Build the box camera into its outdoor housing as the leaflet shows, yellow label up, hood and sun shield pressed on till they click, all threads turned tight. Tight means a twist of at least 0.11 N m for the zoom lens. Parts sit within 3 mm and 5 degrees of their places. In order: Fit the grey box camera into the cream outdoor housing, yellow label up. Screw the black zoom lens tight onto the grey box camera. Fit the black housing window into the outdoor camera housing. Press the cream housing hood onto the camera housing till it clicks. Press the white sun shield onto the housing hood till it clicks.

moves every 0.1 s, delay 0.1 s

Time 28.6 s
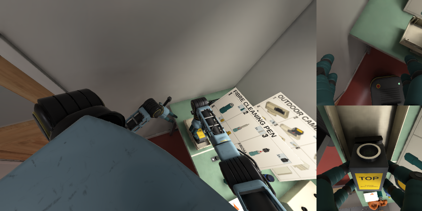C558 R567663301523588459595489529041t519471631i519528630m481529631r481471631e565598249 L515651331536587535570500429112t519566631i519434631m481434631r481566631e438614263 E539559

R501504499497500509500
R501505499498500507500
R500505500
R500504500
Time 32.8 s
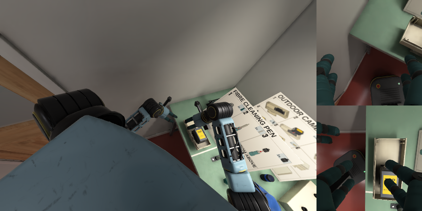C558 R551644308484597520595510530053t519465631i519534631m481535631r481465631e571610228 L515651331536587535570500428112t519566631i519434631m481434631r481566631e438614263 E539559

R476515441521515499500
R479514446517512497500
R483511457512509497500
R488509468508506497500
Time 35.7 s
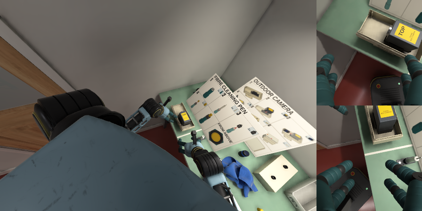C558 R543651284495587549599500511053t519465631i519534631m481535631r481465631e566615183 L516651331536587535570500429112t519566631i519434631m481434631r481566631e439614262 E539559

hold
hold
hold
hold
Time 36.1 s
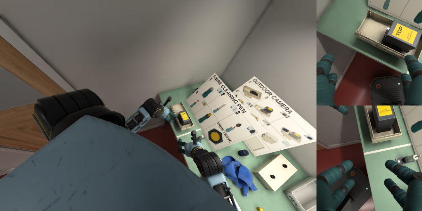C558 R542651285494587550599500511053t519465631i519534631m481535631r481465631e565615185 L515651332536587535570500429112t519566631i519434631m481434631r481566631e438614264 E539559

hold
hold
R500491511499501499500t500501500i500499500m500498500r500502500
R500482524498503497500i500500501m500499500r500501500
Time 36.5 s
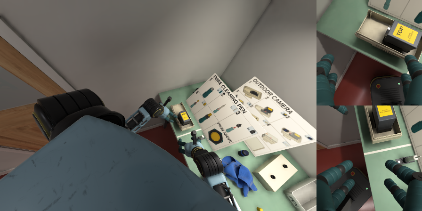C558 R542651285495587550599500511053t519465631i519534631m481535631r481465631e565615185 L516651332536587535570500429112t519566631i519434631m481434631r481566631e438614263 E539559

R503470540497506497500
R510463546496509497500
R526463537495513499500
R542469519494517502500
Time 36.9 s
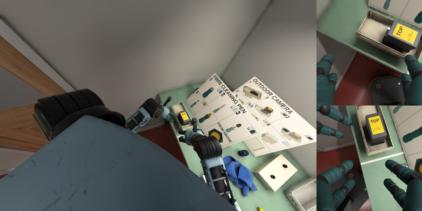C558 R544641297501588547600497504052t519466631i519534631m481534631r481466631e562618199 L516651332536587535570500429112t519566631i519434631m481434631r481566631e438614263 E539559

R553485493494520505500e507499508
R557499473495521507500e510499484
R557512459494521507500
R556518454493521508500
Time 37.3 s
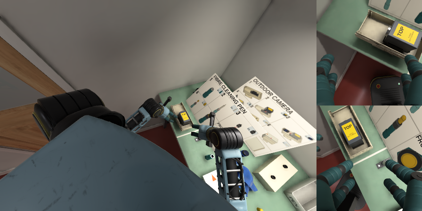C558 R559636297505591540599501485052t519466631i519534631m481534631r481466631e562618205 L516651331536587535570500429112t519566631i519434631m481434631r481566631e438614263 E539559

R555523454492520509500
R555525455492519510500
R556526457491518510500
R558527459491516509500e511495482
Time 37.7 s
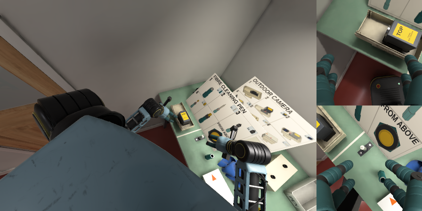C558 R580644281502595531591511460052t519466631i519534631m481534631r481466631e564617194 L516651332536587535570500428112t519566631i519434631m481434631r481566631e438614263 E539559

R560528463490514508500e517494490
R562528468490511507500
R564527475490508506500
R566525483490505504500
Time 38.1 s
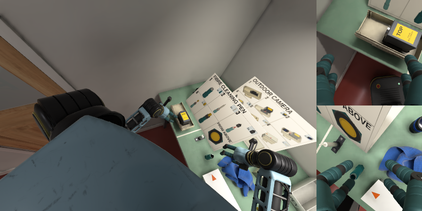C558 R599654269496598520583515446052t519466631i519534631m481534631r481466631e568615190 L515651332536587535570500428112t519566631i519434631m481434631r481566631e438614264 E539559

R568523496490500501500
R567520507490496499500
R560515518491492496500
R551510523492490494500
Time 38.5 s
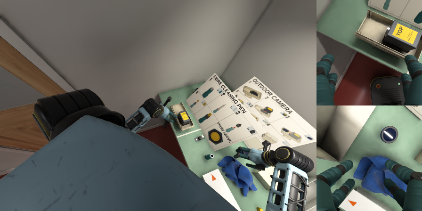C558 R619661267493599510582512444052t519466631i519534631m481534631r481466631e580612198 L515651332536587535570500429112t519566631i519434631m481434631r481566631e438614263 E539559

R538505523493490493500
R527502520495491493500
R515500513497494495500
hold
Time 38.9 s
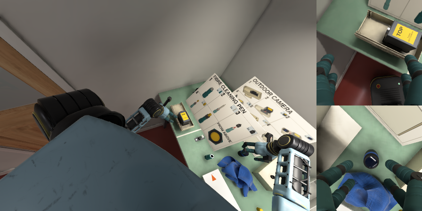C558 R634664275498600501588502453052t519466631i519534631m481534631r481466631e589606211 L515651331536587535570500429112t519566631i519434631m481434631r481566631e438614263 E539559

hold
R500499500500499499500
hold
hold
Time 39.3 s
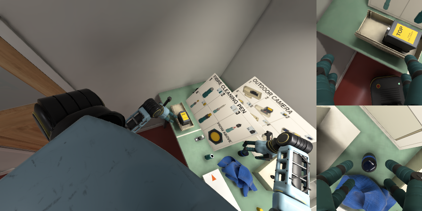C558 R635664276500600500589500454052t519466631i519534631m481534631r481466631e590605214 L515651332536587535570500429112t519566631i519434631m481434631r481566631e438614263 E539559

R499509500
R498519499
R498527499
R498530498
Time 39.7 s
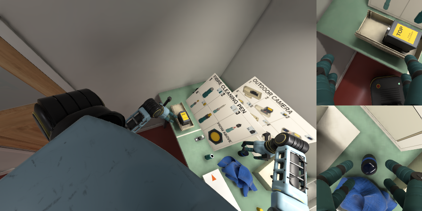C558 R635668276500600500589500455052t519466631i519534631m481534631r481466631e590605214 L515651332536587535570500429112t519566631i519434631m481434631r481566631e438614263 E539559

R498527498
R498521499
R499512499
hold
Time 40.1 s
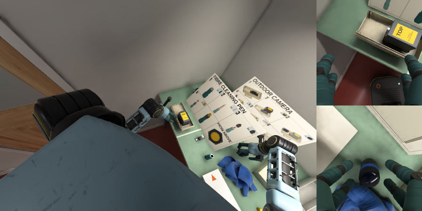C558 R635676275500600500589500455052t519466631i519534631m481534631r481466631e589606216 L515651332536587535570500429112t519566631i519434631m481434631r481566631e438614263 E539559

hold
Rt500505500i500495499m500495500r500505500
hold
Ri500495500m500495500r500505500
Rt500504500i500495500m500495500r500505500
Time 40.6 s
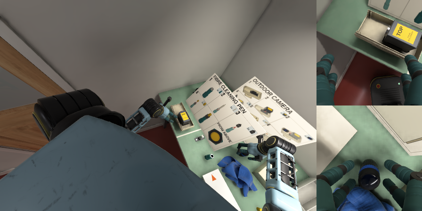C558 R635677275500600500589500455046t519469631i519531631m481531631r481469631e589606217 L515651332536587535570500429112t519566631i519434631m481434631r481566631e438614263 E539559

Rt500504500i500495500m500495500r500505500
Rt500504500i500495500m500495500r500505500
Rt500504500i500495500m500495500r500505500
Rt500504500i500495500m500495500r500505500
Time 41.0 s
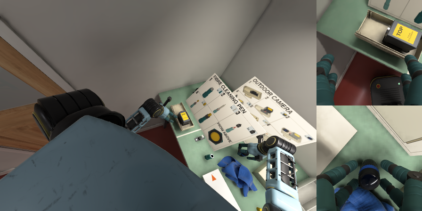C558 R635677275500600500589500455035t519474631i519526631m481525631r481475631e589606217 L515651332536587535570500429112t519566631i519434631m481434631r481566631e438614263 E539559

Rt500504500i500495500m500495500r500505500
Rt500504500i500495500m500495500r500505500
Rt500504500i500495500m500495500r500505500
Rt500504500i500495500m500495500r500505500
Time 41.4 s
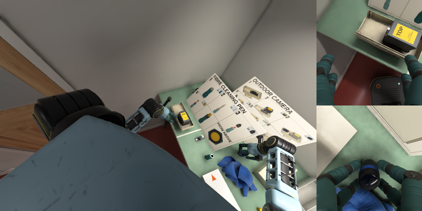C558 R635677275500600500589500455025t519479631i519520631m481520631r481480631e589606217 L515651332536587535570500429112t519566631i519434631m481434631r481566631e438614263 E539559

Rt500504500i500495500m500495500r500505500
Rt500504500i500495500m500495500r500505500
Rt500504500i500495500m500495500r500505500
Rt500504500i500495500m500499500r500501500
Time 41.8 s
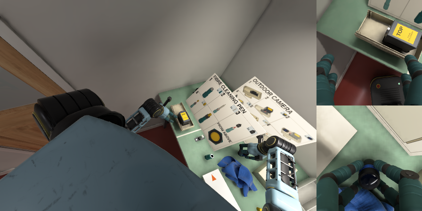C558 R635677275500600500589500455015t519484631i519515631m481515631r481485631e589606217 L515651332536587535570500429112t519566631i519434631m481434631r481566631e438614263 E539559

Rt500499500i500499499m500499499r500502499
Rt500507497i500488495m500487495r500514494
Rt500513494i500479489m500477489r500524489
Rt500514494i500478489m500477489r500523489
